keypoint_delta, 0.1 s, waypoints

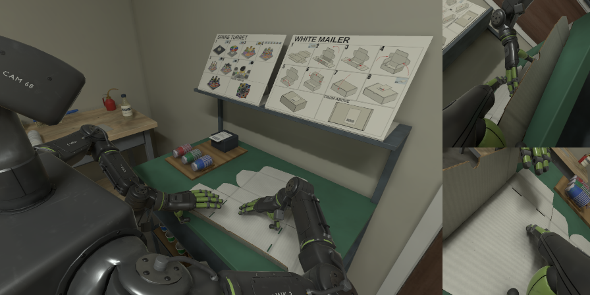R 146 625 550, 6 100 -2, -80 6 60, 96, tips 15 19 106, 26 140 100, 1 153 101, -17 145 98, -37 122 87. L -92 588 556, 39 89 22, -90 42 -12, 96, tips 16 -17 107, 26 -140 100, 4 -150 106, -17 -142 101, -37 -121 87. Base. Camera 1501, -1 48 88, 100 1 0

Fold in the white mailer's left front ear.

R497519499501496494507503486t501499501i501499501m503490510r500501498l500500500 L487512518508497503501500492t500500500r500500501 B500500500
